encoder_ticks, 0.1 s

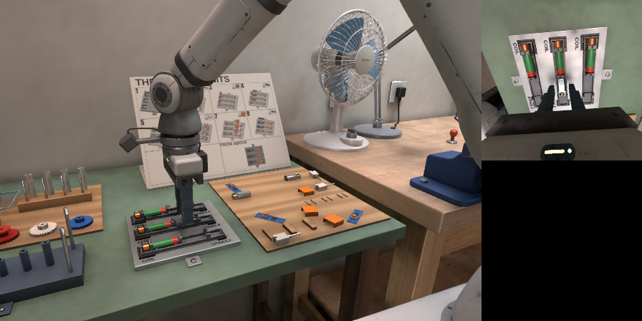R joints -41 27 106 0 48 -53, 446 338 882, 0 0 -100, 100 7 0, 28. Torso joints 417. Camera -95 420 1172, 89 -32 -33, -34 -94 0
1580,2353,3249,2051,2590,1442,28,417

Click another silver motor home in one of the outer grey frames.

1612,2333,3256,2051,2603,1410,28,417
